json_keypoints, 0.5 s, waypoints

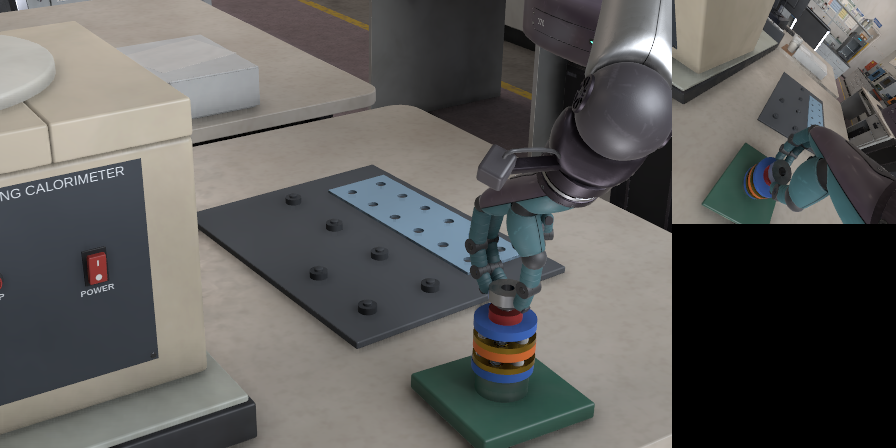R 495 372 132, 1 0 -100, 0 -100 0, 28, tips 14 23 124, 24 65 125, 6 66 126, -10 40 59, -21 40 54. Base. Camera 1063 1105 631, -42 -80 -43, -88 47 -1
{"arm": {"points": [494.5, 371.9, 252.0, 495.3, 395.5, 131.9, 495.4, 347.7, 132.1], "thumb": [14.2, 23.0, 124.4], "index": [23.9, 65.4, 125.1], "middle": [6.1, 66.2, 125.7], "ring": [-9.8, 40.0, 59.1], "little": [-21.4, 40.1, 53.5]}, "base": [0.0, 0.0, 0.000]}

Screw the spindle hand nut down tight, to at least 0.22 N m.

{"arm": {"points": [495.6, 373.5, 250.4, 482.9, 403.8, 130.4, 507.9, 343.0, 130.4], "thumb": [15.1, 17.5, 124.4], "index": [23.3, 78.2, 125.2], "middle": [6.0, 78.0, 124.6], "ring": [-9.8, 39.9, 62.6], "little": [-20.7, 39.1, 57.7]}, "base": [-0.1, -0.2, 0.000]}
